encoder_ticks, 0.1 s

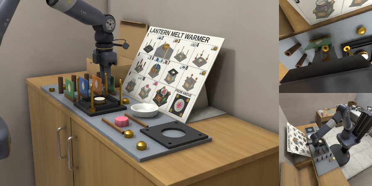R joints -11 45 72 0 63 11, 577 99 66, 1 0 -100, 0 -100 0, 23. Torso joints 530. Base. Camera -37 -1075 414, 53 80 -29, 84 -55 1
1924,2556,2863,2046,2765,2173,23,530,0,0,2048

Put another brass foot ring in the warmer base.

1929,2489,2865,2046,2832,2168,13,530,0,0,2048
